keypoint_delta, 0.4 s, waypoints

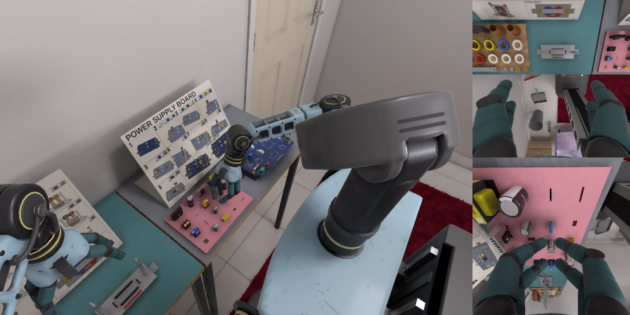R -37 743 511, -25 91 -34, 80 0 -60, 11, tips 19 -14 131, 19 13 131, -19 13 131, -19 -13 131. L -269 495 164, 0 100 0, 61 0 79, 112, tips 19 66 131, 19 -66 131, -19 -66 131, -19 66 131. Base. Camera 814, 1 73 68, 100 -2 0

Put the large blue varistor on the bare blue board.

R500528501504499497497499502t500500500i500500500m500500500r500499500 L500500500 B500500500
